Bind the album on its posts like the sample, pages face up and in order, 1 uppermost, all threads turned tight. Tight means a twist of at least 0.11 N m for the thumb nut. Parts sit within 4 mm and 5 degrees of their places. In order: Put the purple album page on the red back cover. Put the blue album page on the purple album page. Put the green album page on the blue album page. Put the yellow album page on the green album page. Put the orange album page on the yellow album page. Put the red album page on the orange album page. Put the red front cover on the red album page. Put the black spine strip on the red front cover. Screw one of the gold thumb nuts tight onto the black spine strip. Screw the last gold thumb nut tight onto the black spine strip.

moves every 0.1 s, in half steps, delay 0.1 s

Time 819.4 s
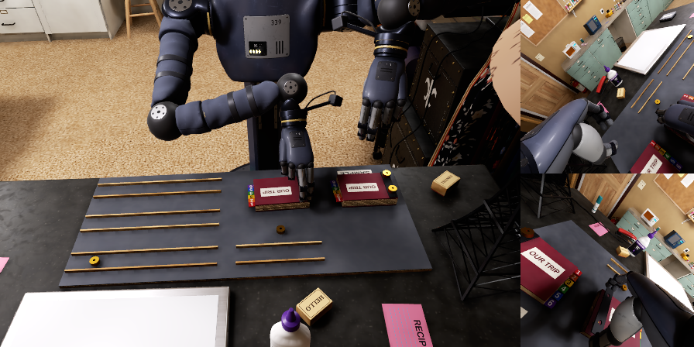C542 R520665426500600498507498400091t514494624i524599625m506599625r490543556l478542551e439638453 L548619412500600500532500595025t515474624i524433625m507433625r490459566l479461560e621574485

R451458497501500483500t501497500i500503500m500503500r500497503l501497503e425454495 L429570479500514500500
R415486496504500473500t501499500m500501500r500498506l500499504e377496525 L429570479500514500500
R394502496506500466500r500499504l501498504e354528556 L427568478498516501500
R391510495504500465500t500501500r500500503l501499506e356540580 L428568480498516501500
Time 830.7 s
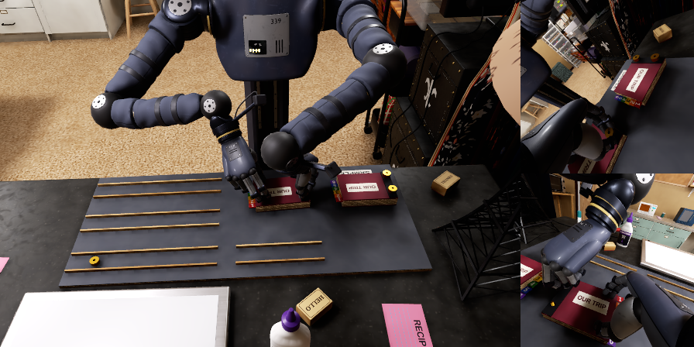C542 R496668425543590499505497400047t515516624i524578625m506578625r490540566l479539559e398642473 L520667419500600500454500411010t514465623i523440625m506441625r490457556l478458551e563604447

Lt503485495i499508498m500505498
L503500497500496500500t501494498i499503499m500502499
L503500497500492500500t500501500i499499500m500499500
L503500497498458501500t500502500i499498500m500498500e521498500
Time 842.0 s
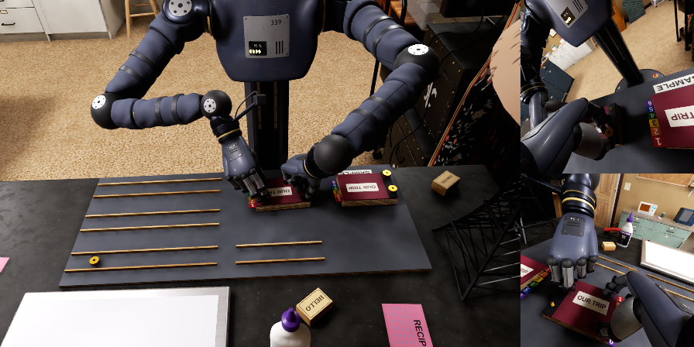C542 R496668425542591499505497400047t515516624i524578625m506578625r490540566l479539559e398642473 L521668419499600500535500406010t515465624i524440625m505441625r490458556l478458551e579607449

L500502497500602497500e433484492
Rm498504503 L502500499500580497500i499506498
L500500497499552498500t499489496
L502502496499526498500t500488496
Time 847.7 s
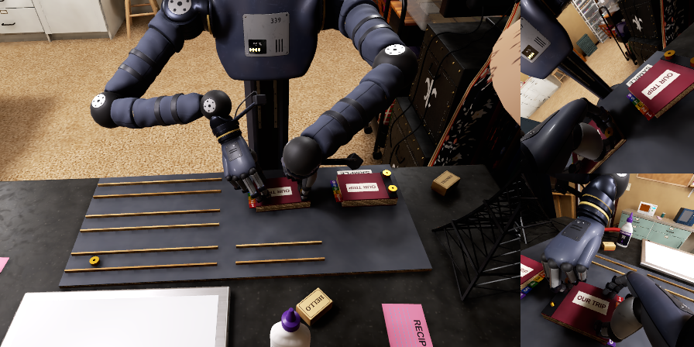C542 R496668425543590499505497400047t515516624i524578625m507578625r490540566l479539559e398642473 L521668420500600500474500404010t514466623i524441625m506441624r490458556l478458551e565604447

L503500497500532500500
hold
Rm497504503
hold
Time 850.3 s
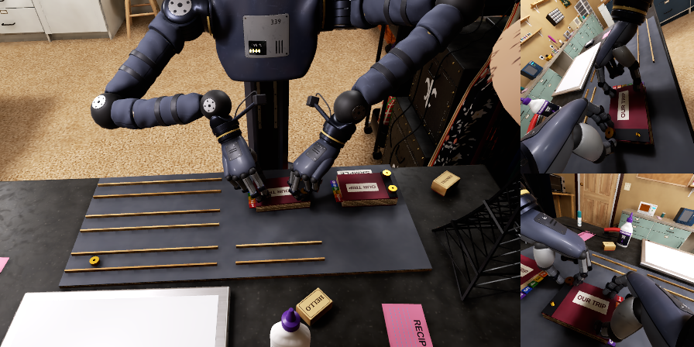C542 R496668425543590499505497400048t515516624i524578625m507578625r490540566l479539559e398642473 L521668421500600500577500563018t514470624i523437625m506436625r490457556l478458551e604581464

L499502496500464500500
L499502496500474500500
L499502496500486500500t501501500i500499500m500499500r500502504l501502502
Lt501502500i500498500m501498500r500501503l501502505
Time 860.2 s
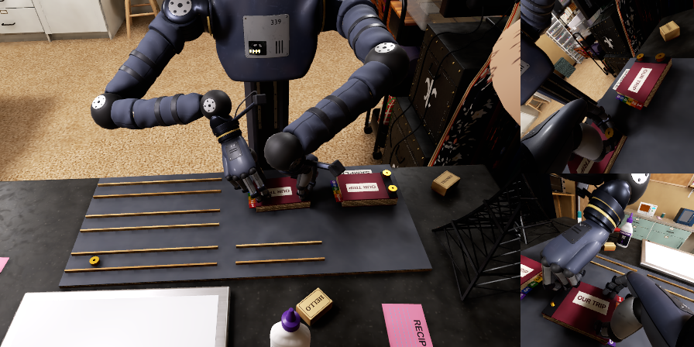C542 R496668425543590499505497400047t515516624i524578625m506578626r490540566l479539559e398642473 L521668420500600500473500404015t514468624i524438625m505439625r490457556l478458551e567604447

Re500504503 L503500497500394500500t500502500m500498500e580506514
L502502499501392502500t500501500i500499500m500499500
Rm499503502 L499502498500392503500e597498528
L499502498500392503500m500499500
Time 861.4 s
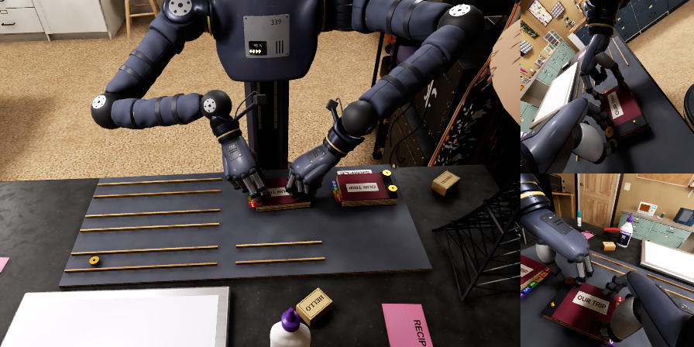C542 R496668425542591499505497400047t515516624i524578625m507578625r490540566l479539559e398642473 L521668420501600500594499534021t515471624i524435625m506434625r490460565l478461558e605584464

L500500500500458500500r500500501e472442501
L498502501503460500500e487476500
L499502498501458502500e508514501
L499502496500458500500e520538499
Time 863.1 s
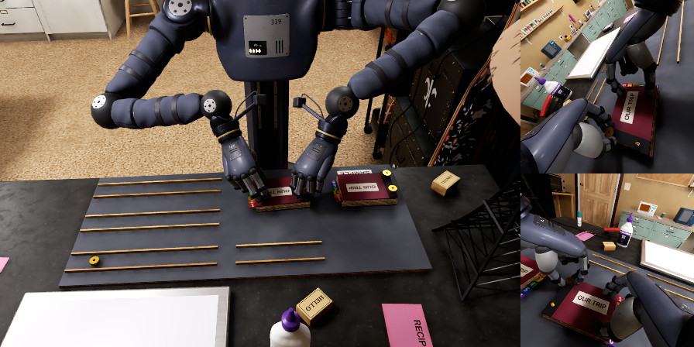C542 R496668425542591499505497400047t515516624i524578625m506578625r490540566l479539559e398642473 L521668420501600500570500571012t515466624i524438625m506439625r490460565l479461558e602580464

L500500497501540502500i499509497m499508496r500500497e497488503
L500500494498542501500t501483494m500508497r500500497l501500498e517528501
L499500496500546500500t502483494l500500498
L500500497500550500500m500506498r500500497l500500498
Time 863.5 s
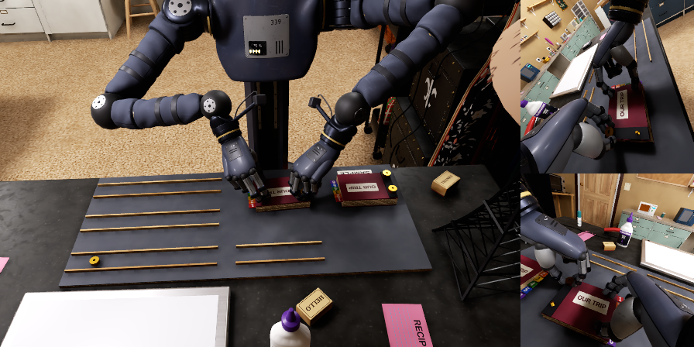C542 R496668425542591499505497400047t515516624i524578625m506578625r490540566l479539559e398642473 L521668420501600500589500546010t515465624i524439625m506441624r490460561l479461555e605584464

L500502497500552500500t501484495i498508498l500500498
L499500498501556502500t501486495i498507498m500505498r500499497l500499498
L500500497500572500500t501487496l500499498e484556482
L500502497500590500500t501490497i499505498m501503499r500499498
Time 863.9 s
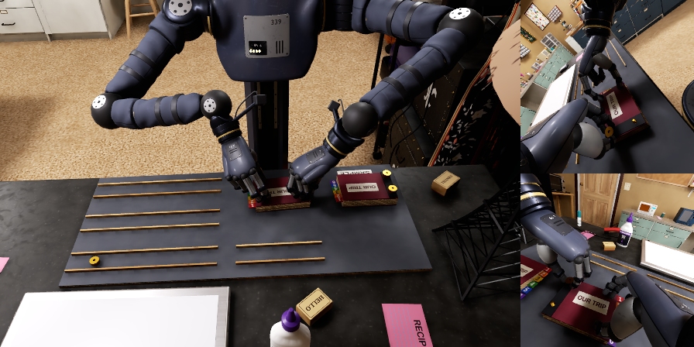C542 R496668425542591499505497400047t515516624i524578625m506578625r490540566l479539559e398642473 L521668420500600500600500507010t515465624i524439625m506440625r490460558l479460553e606598462

L499502498500600500500t500492498l500499499e442540463
L499502498500604500500i499505499m500503499r499499499l500499499
Rm498503503 L499502498500606500500t500492498i499505499e413512459
L502502499502606499500t500492498m500503499l500499499
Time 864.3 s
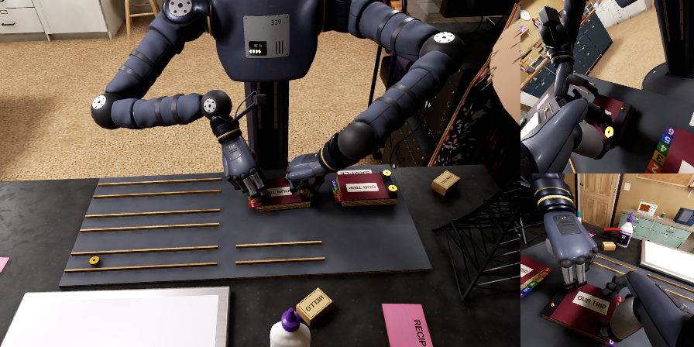C542 R496668425542591499505497400047t515516624i524578625m506578625r490540566l479539559e398642473 L521668419500600499583500444011t515466624i524438625m506440625r490459557l478459552e595604455

L502502499500606497500t500494498i499503499m500502499r500498499
L502502499499606498500t500500499i500501500m500499500r500499500l500500501e407500474
L502502499499606498500r500500503l501501503
L502502499500604497500t500497499i500501499m500501500r500502505l501502504e430486489
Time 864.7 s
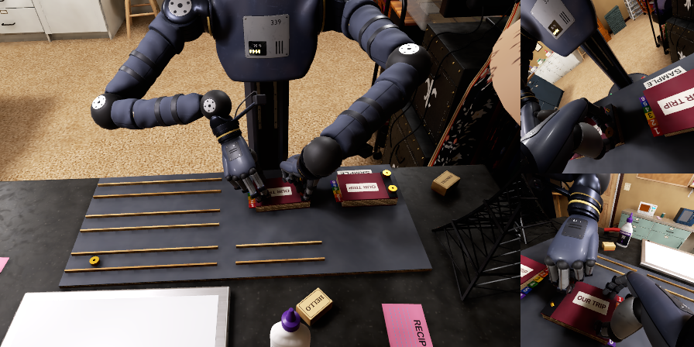C542 R496668425543591499505497400047t515516624i524578625m506578625r490540566l479539559e398642473 L521668420499600500518500402012t514467624i524439625m506440625r490457556l478458551e575605448

L502502499502582499500t501491498i499504499m500504499
L500502497502552499500t501485496i499506498m500507497r500500501l500500501
L500502497500526500500t501480493i498508497m500509495r500499498l500499498
Lt501483494i499506498m500508496
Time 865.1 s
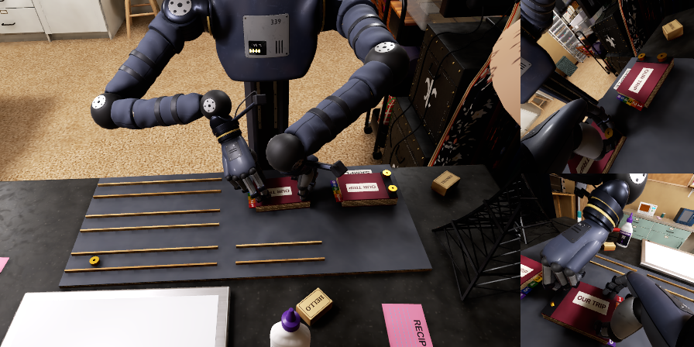C542 R496668425542591499505497400047t515516624i524578625m506578625r490540566l479539559e398642473 L521668420500600500456500410012t515466624i524440625m506439625r490459561l478460555e564603447

L502502499500502500500t500488497i499503499m500506498r500499497
Lt500488496m500506498l500499498
Rm498504502 Lt500490497m500505498
L500502497500498500500t500495499i500501500m500502499l501500500
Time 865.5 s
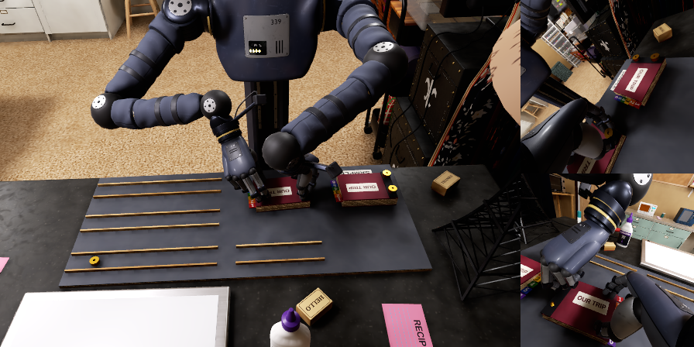C542 R496668425543591499505497400047t515516624i524578625m506577625r490540566l479539559e398642473 L521668420500600500454500411012t515466624i523440625m506439625r490458558l478459552e564603447

L500502497500492500500t500500499i500499500m500500499r500500501l500501501
Re501504502 L502502499500460500500t500502500i500498500m500498500e517502501
L502500499500420500500t500503500i500497500m500497500
L500500497500398500500t500503500i500497500m500497500e562510508
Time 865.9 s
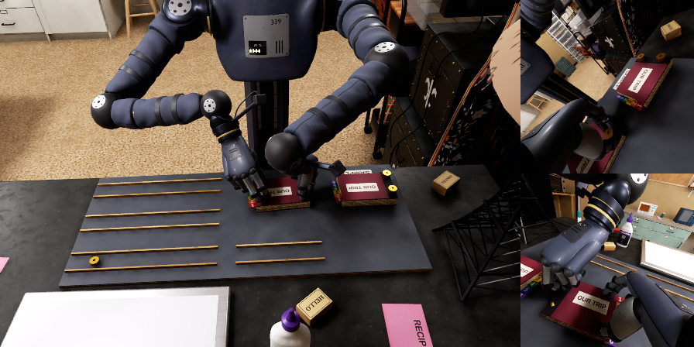C542 R496668425543590499505497400047t515516624i524578625m506578625r490540566l479539559e398642473 L521668420500600499474499403016t515468624i523438625m506437625r490458558l478459552e568604447

L500502497501392502500
L502500499501392502500t500502500r500502503l501500502e591502520
L502500499501392502500i500499500r500502504
L500500497498392501500r500500504l501502503e599490536
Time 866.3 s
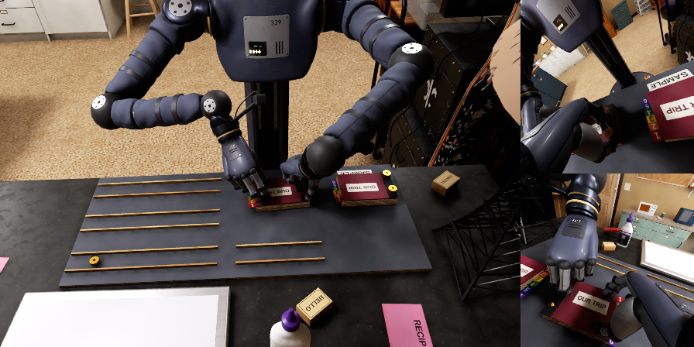C542 R496668425543591499505497400047t515516624i524578625m506578625r490540566l479539559e398642473 L521668420501600500553499415021t515471624i523436625m506435625r490459560l478459554e587605452

L502502499498394501500t500501500i500499500r500499503l501502503
Re501504502 L500500500498394501500r500500502l501501503e584474544
L500502500500394503500r500500502l500500502
L499500498500408503500l500500502e544446533
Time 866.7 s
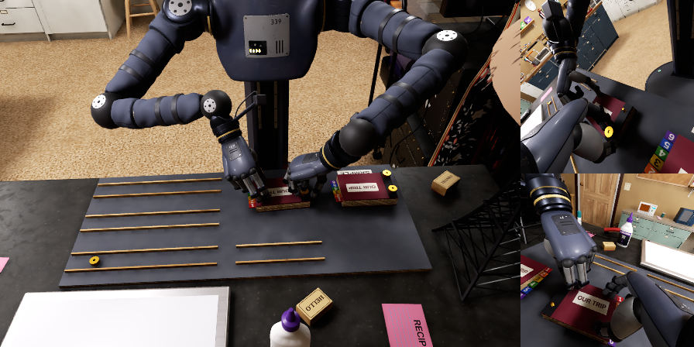C542 R496668425542591499505497400047t515516624i524578625m506578625r490540566l479539559e398642473 L521668420501600500598499480022t515472624i523435625m506435625r490459564l479461557e604600461

L499500498498426501500r500500502e513430518
L499500498500436500500r500501501l500500502
L497502500500444500500r500501501e478420505
L499502498500454500500
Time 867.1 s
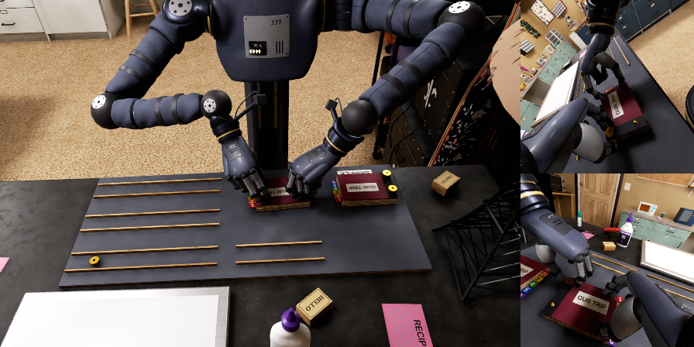C542 R496668425543591499505497400047t515516624i524578625m506578625r490540566l479539559e398642473 L521668420501600500594500535022t515472624i523435625m506434625r490459566l479461559e604583464

L499500498501462502500
L499502498501464502500e465448499
L500502500502466499500
L499502498502466499500e518524500
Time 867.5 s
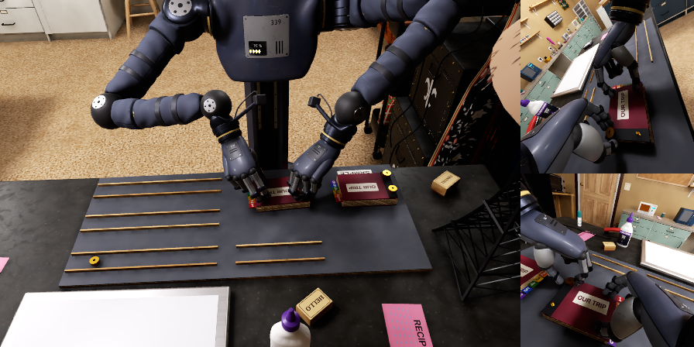C542 R496668425543591499505497400047t515516624i524578625m506578625r490540566l479539559e398642473 L521668420500600500580500560022t515472624i523435625m506434625r490460566l478461560e598572464

L499502496500464500500e533552498
L502502496498468501500e528550499
L500502494498474501500
L499504496500486500500
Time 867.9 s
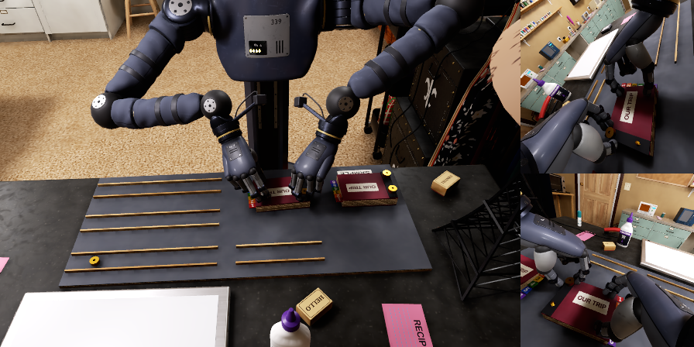C542 R496668425542591499505497400047t515516624i524578625m506578625r490540566l479539559e398642473 L521668420500600500563500578022t515472624i523435625m506434625r490460566l478461560e603582463

hold
Rm499503503 L499502498
hold
Lt500495500i500504500m500504500
hold
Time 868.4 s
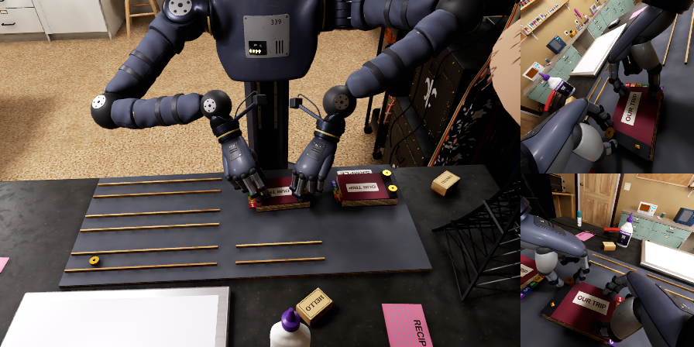C542 R496668425542591499505497400047t515516624i524578625m506578625r490540566l479539559e398642473 L521668420500600500560500580022t515472624i523435625m506434625r490460566l478461560e603582463

Li500504500m500504500
L500500497500504500500t501496499e504504502
L500502497500512500500t502481493i499509497m500508496r500500498l500499498e507512502
Rm498504502 L502502499503528500500t504468486i498515494m499514493r500500497l501500497e510504505
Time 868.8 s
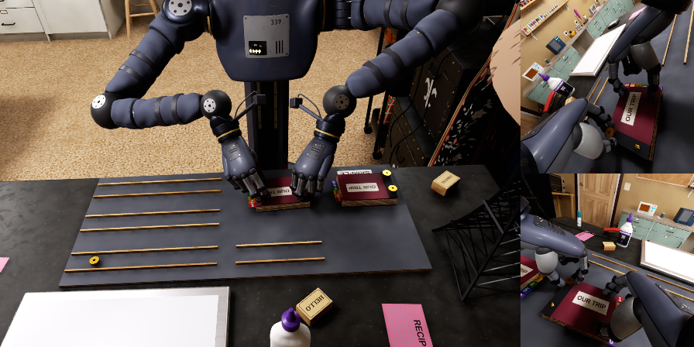C542 R496668425542591499505497400047t515516624i524578625m507578625r490540566l479539559e398642473 L521668420500600499562500578014t515468624i523438625m506439625r490460566l478461560e604583464

L502502499503540500500t503473488i498513494m499511494l501499497
L500502497500544500500t503474489i497515494m499511495r500500497l501499497
L499500496500546500500t503476490r500500497e504502502
L499500496500548500500t501483494i498512497m500507498l500500498
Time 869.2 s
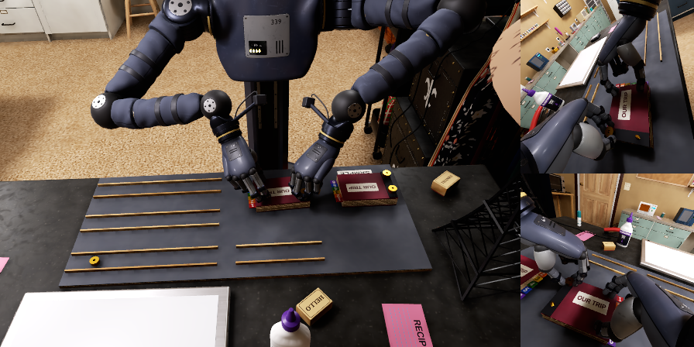C542 R496668425542591499505497400047t515516624i524578625m507578625r490540566l479539559e398642473 L521668420501600500582499557009t516464623i523438625m505442623r490460562l479460556e604582464

L500500497500550500500t500483494m501505498r500500497l500500498
L500500497500552500500t499484494i499511496l500500498
L499502498500554500500t498487495i499510496m500504498r500499497l500499498
L499502498500564500500t498489496i499509497m500503499l500499498
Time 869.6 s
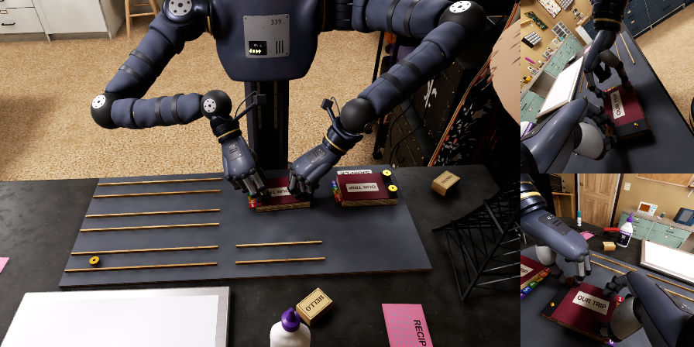C542 R496668425542591499505497400047t515516624i524578625m506578625r490540566l479539559e398642473 L521668420501600500596499528010t517465624i524438625m506441624r490460559l479460554e607591464

L500502497500582500500t499490497i499507498m500503499r500499498l500499498e472552476
L500502497500598500500t500488496i498508497m500504498
Rm498503503 L500502497500604500500t500487496i498509497m500505498r499499499e430526457
L500502497500604500500t499488496
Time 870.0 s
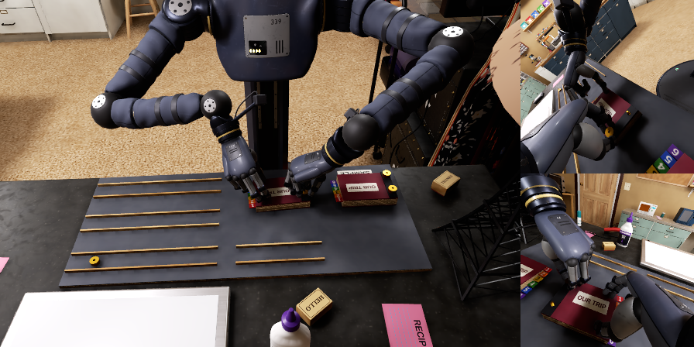C542 R496668425542591499505497400047t515516624i524578625m506578625r490540566l479539559e398642473 L521668420500600500591500460011t515465624i524439625m506441624r490459557l478459551e597604456

L500502497500606500500r499499499e408508460
Rm497504502 L502502499502606499500r500499499
L502502499500606497500t500486495e406500475
L500502497499606498500t500488496
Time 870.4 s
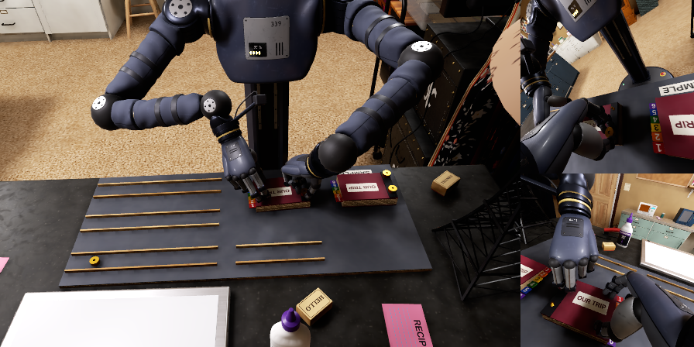C542 R496668425543590499505497400047t515516624i524578625m506578625r490540566l479539559e398642473 L521668420499600500535500406011t515465624i524439625m506440625r490458556l478459551e577606449

L502502499499604498500e427488488
L502502499500590497500
Rm498503502 L500502497502564499500i498507498m500504498
L502502499502538499500t501488496
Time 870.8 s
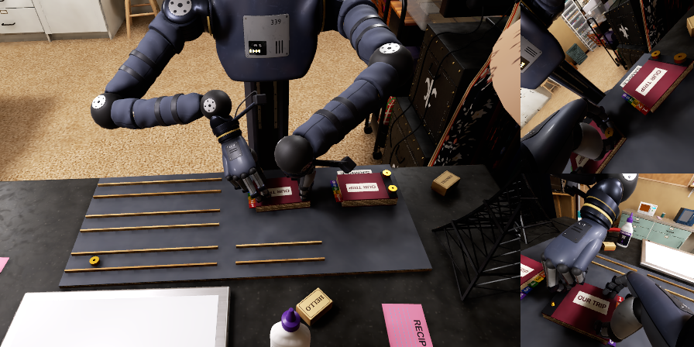C542 R496668425543590499505497400048t515516624i524578625m506578625r490540566l479539559e398642473 L521668420500600500470499405011t514466624i524440625m506441625r490457556l478459551e566604447

L503502497500516500500
Lt501487496
Lt501485495i499509497m500505498
Lt501482494i499510497m500506497
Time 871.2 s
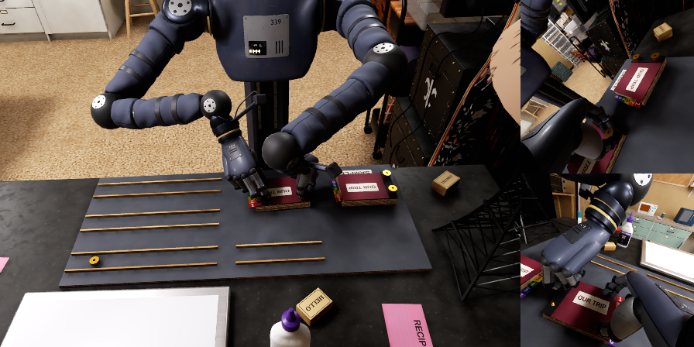C542 R496668425543590499505497400048t515516624i524578625m506578625r490540566l479539559e398642473 L521668420500600500454500411011t514466624i524440625m506441624r490457556l478459551e564604447

Rm499503503 Lt501490497i499505498m500504498
L502502499500496500500t500499500i499500500m500501500
L502500499500474500500t500502500i499498500m500499500e510498499
L503500497500434500500t500503500i500497500m500497500
Rm498503502 L503500497500404500500t500503500i500497500m500496500e555510506
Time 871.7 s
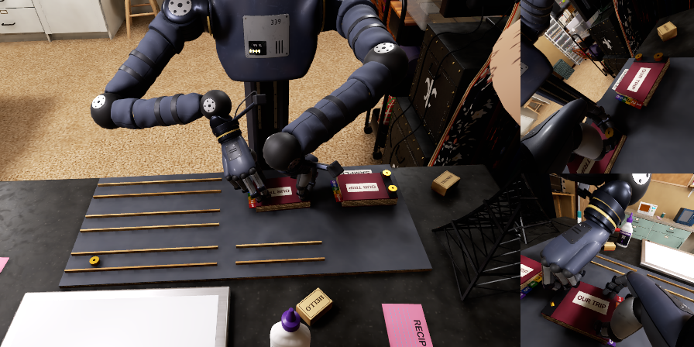C542 R496668425543590499505497400047t515516624i524578625m507578626r490540566l479539559e398642473 L521668420500600499467499405015t514468624i523438625m506439625r490457556l478459551e567604447

L503502497500392500500
L500502497501390502500i500499500e585506517
L499500498500390503500
L500500497498392501500e599492534
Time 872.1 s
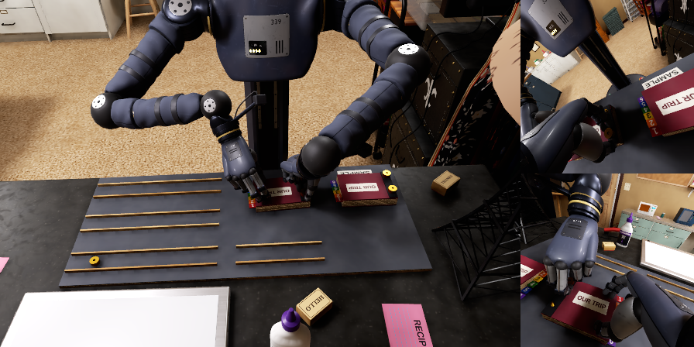C542 R496668425542591499505497400047t515516624i524578625m507578625r490540566l479539559e398642473 L521668420501600500535499407019t514470624i523436625m506436625r490457556l478459551e579605449

L500500497501392502500r500501501l500501501
Re503504500 L499500498501390502500r500501502e590480544
L500502500500390503500
L500500500500400503500r500500502l501500502e561458540
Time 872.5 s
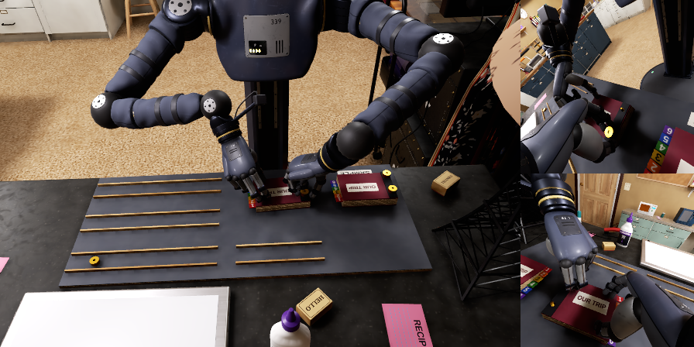C542 R496668425542591499505497400047t515516624i524578625m506578625r490540566l479539559e398642473 L521668420502600500596498472020t514471624i523436625m506436625r490458557l478459552e603601460

L499500498500420503500e530438527
Rm498503502 L497500497498434501500
L499502498500438500500e489420509
L499500498500446500500
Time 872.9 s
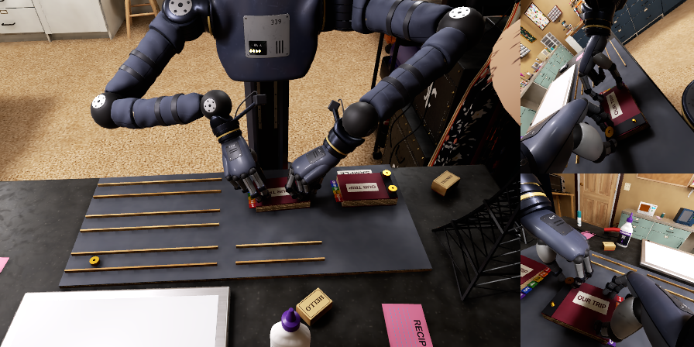C542 R496668425542591499505497400047t515516624i524578625m506578625r490540566l479539559e398642473 L521668420501600500597499525020t514471624i523435625m506436625r490458559l479459553e607591463

L499500498500454500500t501501500m500499500r500500502l500500502e472438501
L497502500501458502500r500502503l500502503e487474500
L499502498501458502500i500499500m501499500r500502503l500501504e506510500
L500502497500458500500r500502503l501501503e518536500
